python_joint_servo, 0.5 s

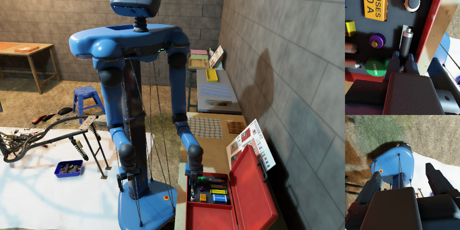R joints 18 -20 127 0 -106 2, 299 -285 94, 0 0 -100, -34 -94 0, 94. L joints -28 13 84 0 -96 -18, 470 9 44, 0 0 -100, -72 -69 0, 17. Torso joints 801. Base. Camera 1003 -642 980, -64 58 -51, 66 75 2
right.servo_j([0.314, -0.356, 2.221, 0.002, -1.857, 0.035])
right.gripper.move(0.094)
left.servo_j([-0.494, 0.221, 1.465, -0.006, -1.680, -0.317])
left.gripper.move(0.017)
torso.move(0.801)
base.move(0.000, 0.000, 0.000)

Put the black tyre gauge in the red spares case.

left.servo_j([-0.496, 0.227, 1.429, 0.000, -1.655, -0.314])
left.gripper.move(0.009)
